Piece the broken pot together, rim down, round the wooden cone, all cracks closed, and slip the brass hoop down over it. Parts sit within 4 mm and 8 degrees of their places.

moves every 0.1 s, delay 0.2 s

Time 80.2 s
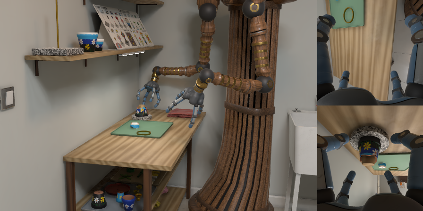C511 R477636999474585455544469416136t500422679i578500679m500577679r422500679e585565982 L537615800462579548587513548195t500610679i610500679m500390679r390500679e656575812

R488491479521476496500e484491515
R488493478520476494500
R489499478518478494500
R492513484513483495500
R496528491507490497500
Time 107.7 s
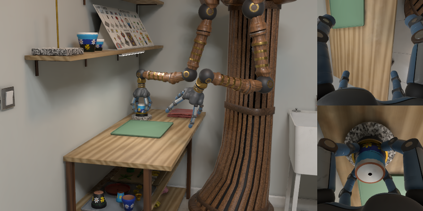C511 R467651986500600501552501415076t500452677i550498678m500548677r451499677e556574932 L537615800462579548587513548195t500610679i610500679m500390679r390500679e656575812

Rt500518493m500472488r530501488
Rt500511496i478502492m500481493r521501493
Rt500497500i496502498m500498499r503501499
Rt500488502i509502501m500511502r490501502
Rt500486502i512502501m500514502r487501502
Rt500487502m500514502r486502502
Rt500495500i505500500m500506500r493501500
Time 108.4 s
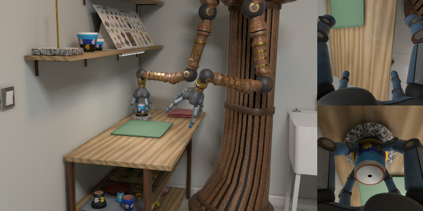C511 R467651986500600501552501415087t500446678i553500678m500552678r448499678e556574932 L537615800462579548587513548195t500610679i610500679m500390679r390500679e656575812

Rt500499500i501500500m500501500r499500500
Rt500502500
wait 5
R501499499
hold
hold
hold
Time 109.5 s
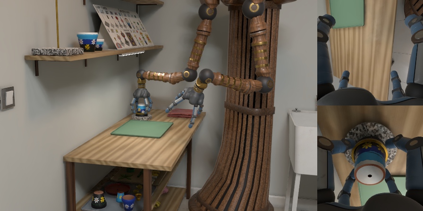C511 R467651986500600501552501414102t500439679i561500679m500561679r439500679e556574932 L537615800462579548587513548195t500610679i610500679m500390679r390500679e656575812

R502489500
R501478500
R501465499
R503455499501500501500
R511457496503500506500
R519464491505500511500
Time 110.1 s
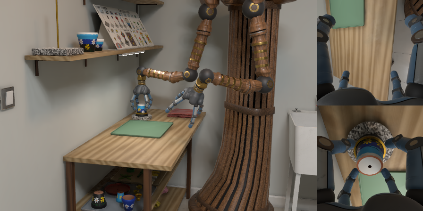C511 R467642986500600501552501414102t500439679i561500679m500561679r439500679e557574931 L537615800462579548587513548195t500610679i610500679m500390679r390500679e656575812

R524470490507500514500
R524475490507500515500
R524480490506500515500e566499512
R521483490505499514500e560495506
R517487490504499512500
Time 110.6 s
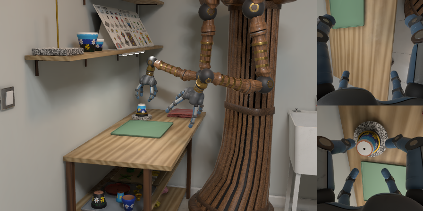C511 R475623982479597513549522416102t500439679i561500679m500561679r439500679e585577936 L537615800462579548587513548195t500610679i610500679m500390679r390500679e656575812

R513490493503500508500
R507495497501500504500
hold
R500500500500500500500
R501500501
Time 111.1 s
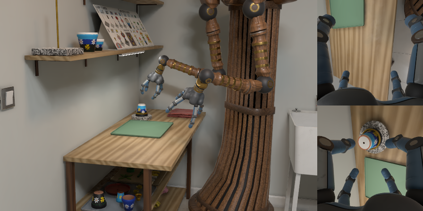C511 R483616978462590520544537418102t500439679i561500679m500561679r439500679e608575939 L537615799462579548587513548195t500610679i610500679m500390679r390500679e656575812

hold
hold
hold
hold
hold
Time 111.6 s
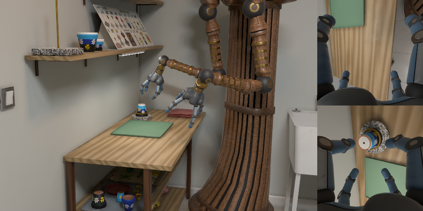C511 R483616979462590520544537418102t500439679i561500679m500561679r439500679e608575939 L537615800462579548587513548195t500610679i610500679m500390679r390500679e656575812

hold
hold
hold
hold
hold
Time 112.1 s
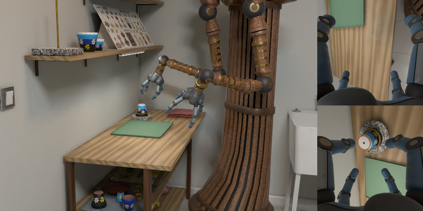C511 R483616979462590520544537418102t500439679i561500679m500561679r439500679e608575939 L537615800462579548587513548195t500610679i610500679m500390679r390500679e656575812

hold
hold
hold
hold
hold
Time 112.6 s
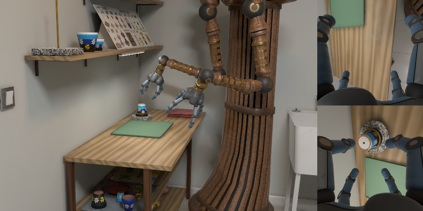C511 R483616979462590520544537418102t500439679i561500679m500561679r439500679e608575939 L537615800462579548587513548195t500610679i610500679m500390679r390500679e656575812

done
